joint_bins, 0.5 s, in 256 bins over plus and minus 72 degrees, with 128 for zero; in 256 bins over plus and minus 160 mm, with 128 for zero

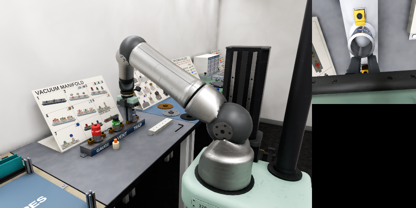R joints 92 58 -41 75 40 61 41, -229 -572 70, 0 0 -100, 0 100 0, 13. Torso joints 513. Base. Camera 582 109 494, -81 -50 -31, -53 85 -1

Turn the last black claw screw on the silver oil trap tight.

124 126 128 132 128 126 130 29 128 128 128 128
